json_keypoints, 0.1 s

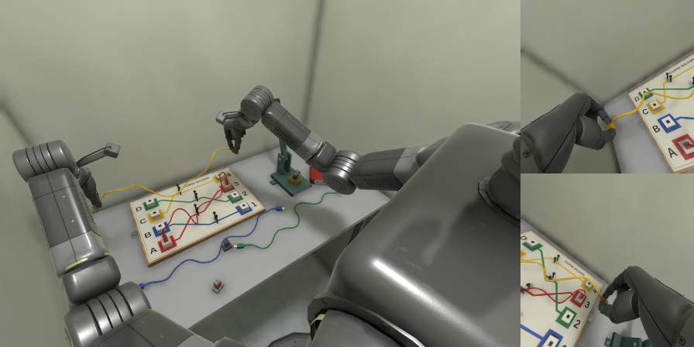R 612 -178 221, 1 3 -100, 99 -11 1, 1, tips 15 35 124, 16 58 125, 7 45 63, -10 43 56, -22 42 51. L 655 238 220, -1 -4 -100, -99 11 0, 1, tips 16 -36 124, 16 -59 125, 7 -45 63, -11 -43 56, -22 -42 51. Base. Camera 45 233 674, 56 -53 -63, -68 -73 1
{"right": {"points": [610.6, -181.3, 340.6, 601.1, -176.5, 220.6, 622.2, -178.8, 220.7], "thumb": [15.4, 35.2, 124.4], "index": [15.8, 57.9, 125.5], "middle": [6.8, 44.8, 63.0], "ring": [-10.0, 43.0, 55.8], "little": [-22.2, 42.2, 51.1]}, "left": {"points": [655.3, 243.0, 340.0, 644.1, 239.6, 220.1, 665.0, 237.3, 220.1], "thumb": [15.7, -36.3, 124.1], "index": [15.7, -59.2, 125.0], "middle": [6.6, -45.3, 62.6], "ring": [-10.5, -42.6, 55.6], "little": [-22.2, -42.1, 51.0]}, "base": [0.0, 0.0, 0.000]}

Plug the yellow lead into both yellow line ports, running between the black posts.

{"right": {"points": [608.3, -180.6, 342.1, 599.5, -175.9, 222.1, 619.4, -178.0, 222.2], "thumb": [16.2, 49.0, 119.5], "index": [17.7, 46.0, 121.5], "middle": [6.8, 44.8, 62.9], "ring": [-10.2, 43.2, 55.7], "little": [-21.9, 42.2, 51.1]}, "left": {"points": [653.0, 243.7, 341.5, 642.2, 240.2, 221.6, 662.3, 238.0, 221.6], "thumb": [17.1, -48.3, 120.1], "index": [17.7, -47.5, 121.1], "middle": [6.5, -45.3, 62.6], "ring": [-10.7, -42.8, 55.3], "little": [-21.8, -42.2, 51.1]}, "base": [7.2, -1.2, -0.006]}
